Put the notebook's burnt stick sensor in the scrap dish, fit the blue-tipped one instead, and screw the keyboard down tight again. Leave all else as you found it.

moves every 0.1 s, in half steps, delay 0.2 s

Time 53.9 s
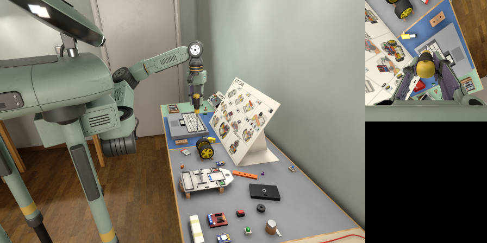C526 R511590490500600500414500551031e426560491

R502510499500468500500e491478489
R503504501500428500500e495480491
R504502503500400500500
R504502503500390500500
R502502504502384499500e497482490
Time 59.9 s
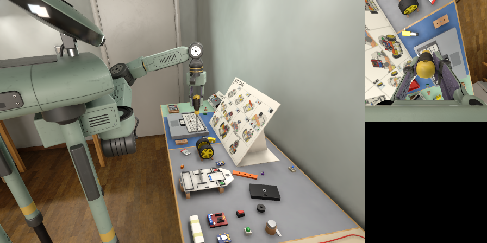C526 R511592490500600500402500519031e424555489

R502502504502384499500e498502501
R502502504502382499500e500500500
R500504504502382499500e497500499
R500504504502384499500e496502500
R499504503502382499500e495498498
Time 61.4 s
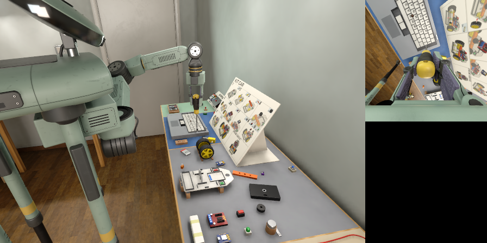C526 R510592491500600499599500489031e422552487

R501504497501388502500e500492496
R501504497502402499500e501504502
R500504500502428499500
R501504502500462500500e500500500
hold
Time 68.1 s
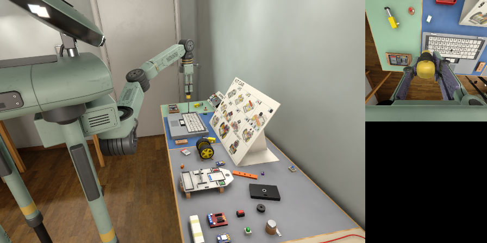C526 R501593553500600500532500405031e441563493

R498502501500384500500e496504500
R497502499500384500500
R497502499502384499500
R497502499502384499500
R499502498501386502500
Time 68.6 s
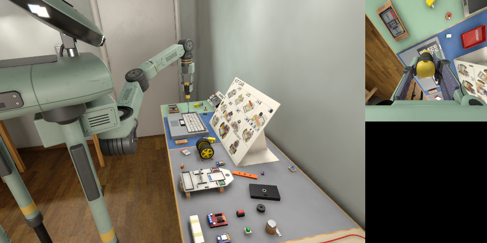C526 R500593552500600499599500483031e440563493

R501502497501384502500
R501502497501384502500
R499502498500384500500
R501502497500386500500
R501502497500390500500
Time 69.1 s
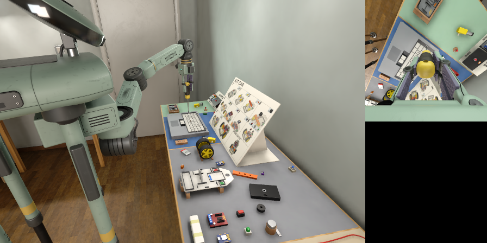C526 R500593552500600500563500578031e439561492

R502502499501406502500
R502502499500428500500
R500502500500462500500
R500502500500488500500
hold
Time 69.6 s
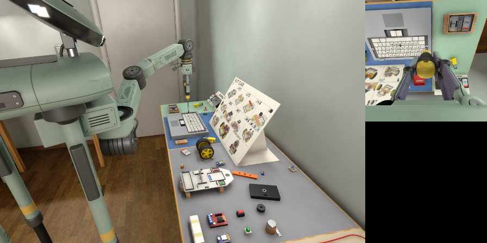C526 R500593551500600500485500599031e438559492

hold
R500494500
R500488500500508500500
R498488501501550502500
R498494501501594502500
R499498503500616500500
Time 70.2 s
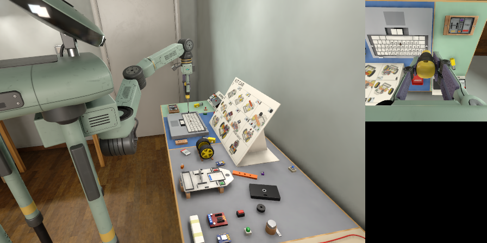C526 R500592551500600500485500599031e438559491

R499500503500618500500
R499500503500620500500
R499500503500622500500
R502498504500622500500
R502498504501620502500
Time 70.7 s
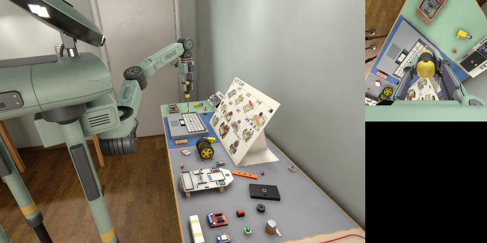C526 R500591552500600500574500567031e439560492

R501500502501620502500
R501500502500622500500
R503500501500620500500
R504500500500620500500
R504500500500620500500
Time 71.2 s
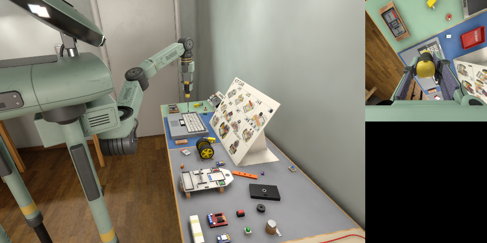C526 R500591553500600500593500463031e440561492

R503500501500620500500
R502500499500622500500
R502498499500622500500
R504498498500622500500
R503500496500620500500
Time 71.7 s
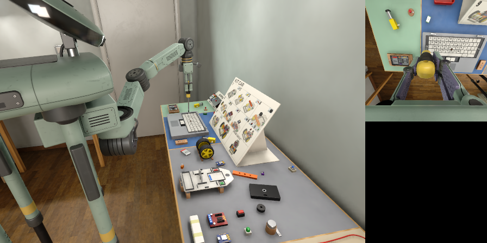C526 R501591553500600500508500400031e441562493

R501500497501620502500
R499500498501620502500
R500498496498622501500
R498500496498614501500
R499508498500570500500
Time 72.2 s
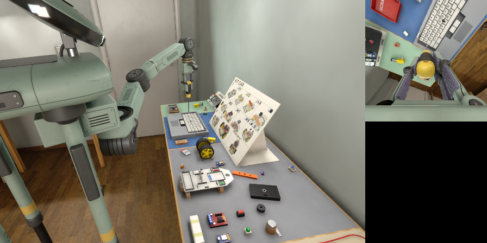C526 R501591552500600501414500448031e441563493

R500514500500522500500
R501512502500466500500
R501504502500426500500
R501502502500402500500
R499502503500390500500
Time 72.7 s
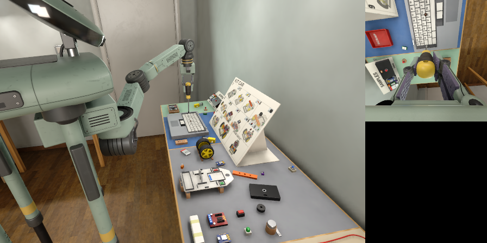C526 R501593552500600500401500489031e440564493

R499502503500386500500e501506502
R499502503500382500500
R499502503500384500500
R497502504500384500500
R497502504500382500500
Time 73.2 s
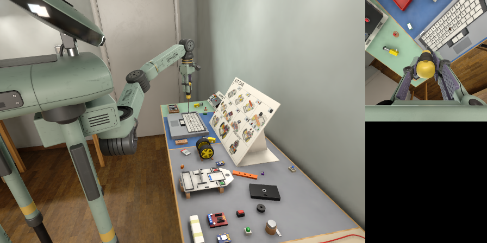C526 R501593552500600500455500411031e441564494

R496502502500384500500
R498502501502382499500
R497502499500384500500
R498502501501384502500
R497502499501384502500
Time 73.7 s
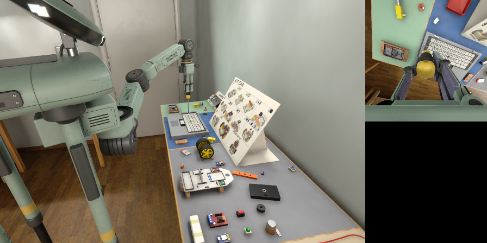C526 R500592553500600500558500418031e440563493

R497502499500382500500
R497502499500382500500
R499502498501382502500
R501502497501382502500
R501502497501382502500
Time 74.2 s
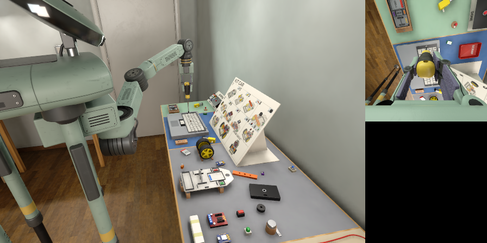C526 R500592552501600499599500511031e439562493

R501502497500382500500
R501502497500382500500
R501502497500388500500
R502502499501404502500
R502502499500426500500
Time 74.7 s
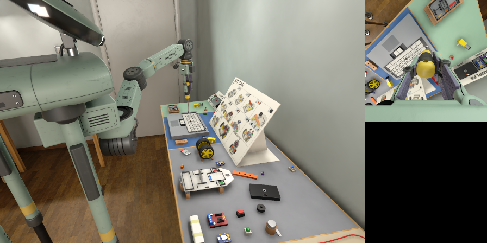C526 R500592551500600500537500593031e438560492

R500502500500460500500
hold
hold
R500494500
R500488500501508502500
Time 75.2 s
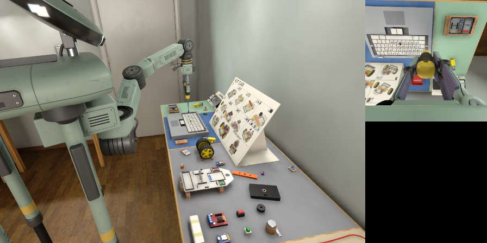C526 R500592551501600500483500599031e438559492

R500488500501550502500
R498494501500594500500
R499498503498616501500
R497500504500618500500
R499500503500622500500
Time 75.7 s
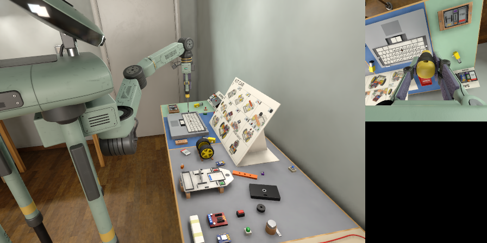C526 R500591551500600500519500598031e439559491

R499500503500620500500
R502500504500620500500
R502500504500622500500
R503498501500620500500
R503498501500622500500
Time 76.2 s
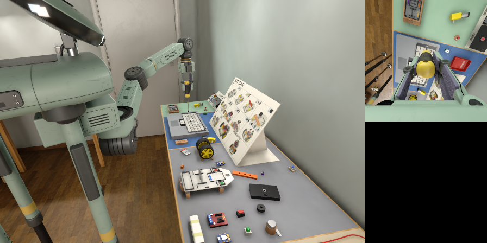C526 R500591552500600500596500528031e440560492

R501500502500620500500
R503500501500622500500
R503500501500620500500
R503500501500622500500
R502500499500620500500
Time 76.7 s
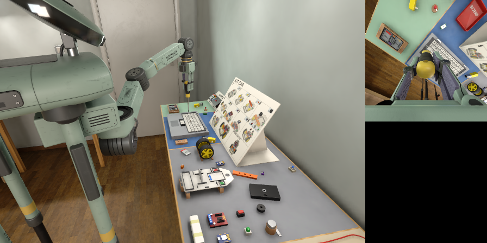C526 R500591553500600500568500427031e441561493

R504500498500622500500
R504498498500620500500
R503498496500618500500
R501500497500620500500
R499500498500620500500
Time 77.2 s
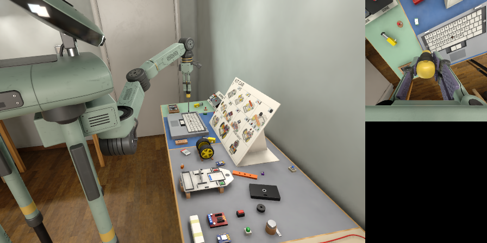C526 R501591552500600500464500407031e442562493

R498500496500620500500
R498500496500612500500
R499506498500570500500
R500514500500520500500
R500512500500468500500
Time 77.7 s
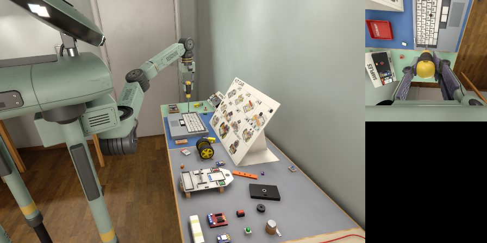C526 R501591552500600500401500488031e441563493

R501504502500428500500e504508503
R502502504500402500500
R502502504500388500500
R499502503500382500500
R499502503500384500500
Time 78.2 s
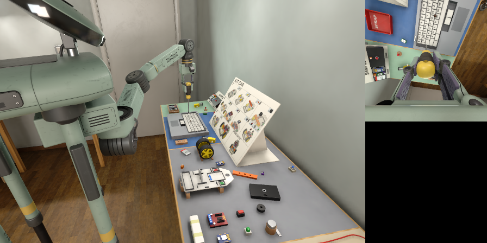C526 R501592552500600500410500457031e441565494

R499502503500382500500
R499502503500384500500
R499502503502384499500
R496502502502382499500
R496502502502382499500
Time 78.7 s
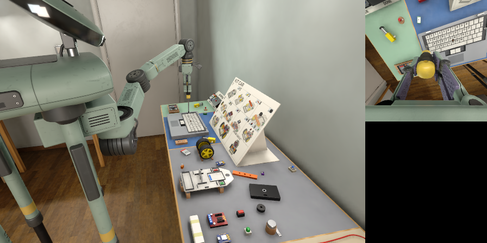C526 R501592552500600500496500400031e441564493

R496502502500384500500
R498502501500382500500
R497502499501382502500
R497502499503382501500
R497502499500384500500
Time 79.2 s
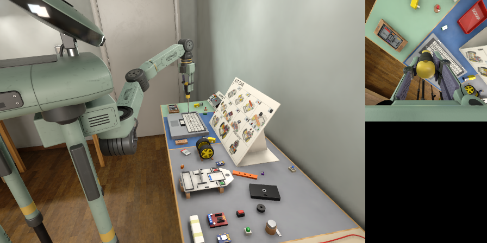C526 R500592553500600499586500449031e440563493

R499502498500384500500
R501502497501382502500
R501502497501384502500
R499502498500384500500
R499502498500382500500
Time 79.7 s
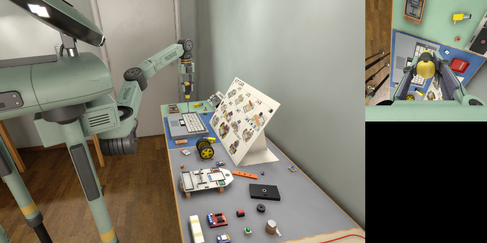C526 R500592552500600500585500552031e439561492

R502502499500388500500
R502502499499402503500
R502502499499426503500
R500502500501460502500e501504502
R500502500500486500500
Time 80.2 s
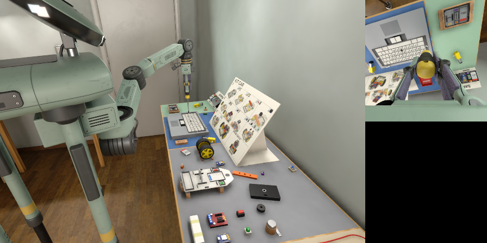C526 R500592551500600500501500600031e438559492

hold
hold
R500494500
R498488501500508500500
R498488501500550500500
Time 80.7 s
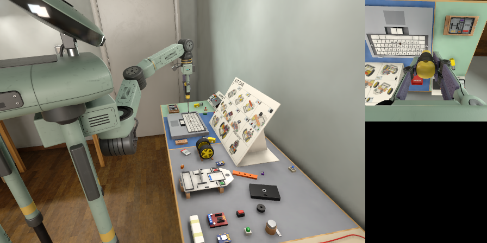C526 R500592551500600500483500598031e438560492

R498494501500594500500
R498500501501616502500
R499500503501620502500
R499498503500620500500
R501498502500620500500
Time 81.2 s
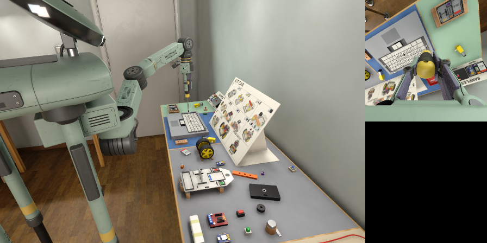C526 R500591552500600500539500592031e439560492

R501500502500622500500
R501500502500620500500
R502500504500618500500
R502500504500620500500
R503500501500620500500
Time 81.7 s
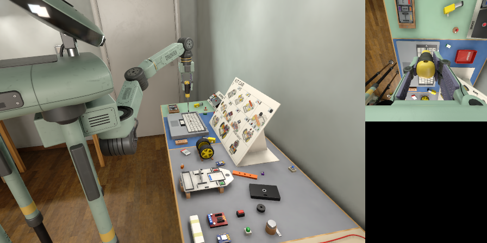C526 R500591552500600500600500506031e440561492

R503500501500620500500
R503498501500620500500
R503498501500622500500
R502500499500622500500
R503500496500620500500
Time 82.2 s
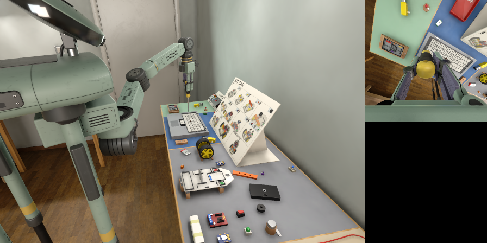C526 R500591553500600500551500414031e441562493

R503500496500620500500
R502500499500618500500
R499500498500622500500
R501498497500620500500
R501498497500620500500
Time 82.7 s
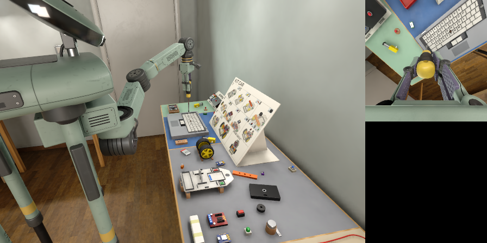C526 R501591552500600500444500417031e442563493

R501500497500612500500
R499508498500570500500
R499514498500520500500
R498512501500468500500
R501504502500428500500
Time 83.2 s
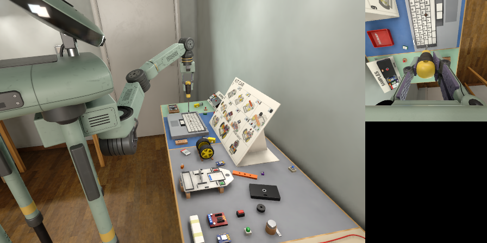C526 R501591552500600500400500498031e441564493

R502502504500402500500
R502502504500390500500
R499502503500382500500
R499502503500384500500
R497502504500382500500e497506499
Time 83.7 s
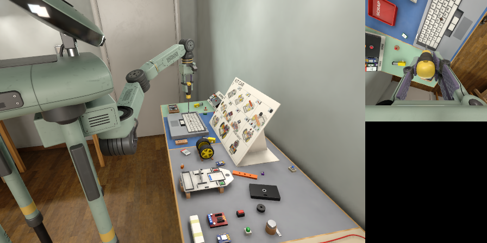C526 R501592552500600500422500437031e441564493

R497502504500384500500
R498502501500384500500
R498502501500384500500
R498502501500384500500
R498502501500382500500
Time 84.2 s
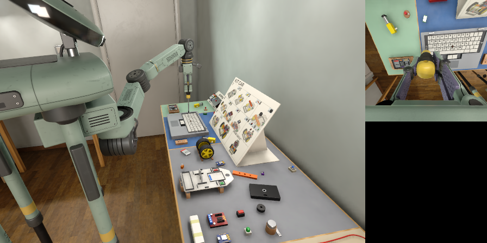C526 R501592553500600500519500402031e441564493

R497502499500384500500
R497502499500382500500
R497502499500382500500
R499502498501382502500
R499502498501382502500
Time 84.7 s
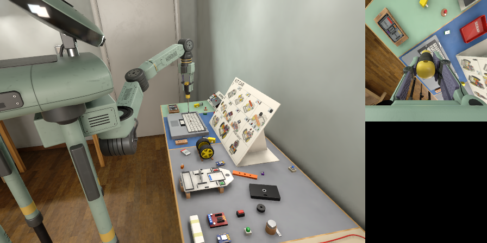C526 R500592552500600500595500468031e440562493

R499502498500384500500
R499502498500384500500
R501502497501382502500
R503502496501384502500
R502502499500388500500
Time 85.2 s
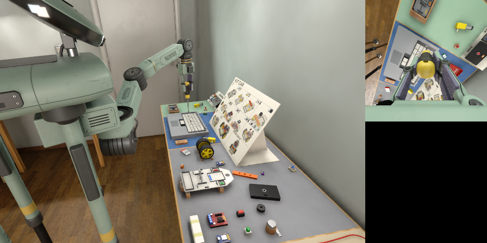C526 R500592552501600500572500570031e438561492

R500502500500404500500
R500502500500428500500
R502502499500460500500
hold
hold
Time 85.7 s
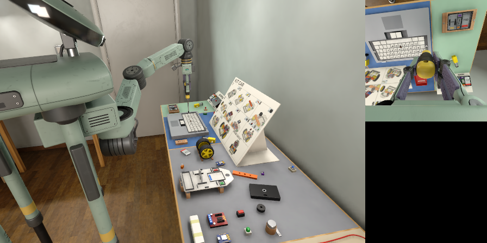C526 R500592551500600500489500599031e438559491

hold
R500494500
R500488500500510500500
R498488501500550500500
R498494501500594500500
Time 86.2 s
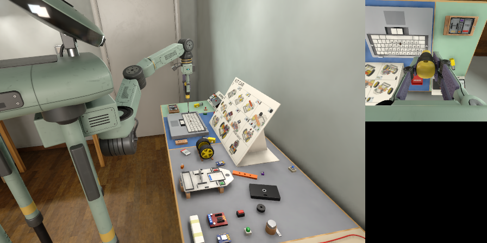C526 R500592551500600500483500599031e438558491

R499498503500616500500
R499498503501622502500
R499498503501622502500
R499500503500620500500
R501502502500620500500
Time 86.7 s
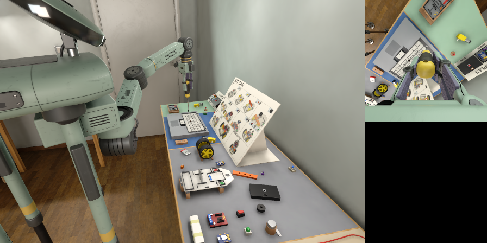C526 R500590552500600500567500574031e439559492

R501500502500620500500
R502498504500620500500
R502500504500622500500
R503500501500622500500
R503500501500620500500
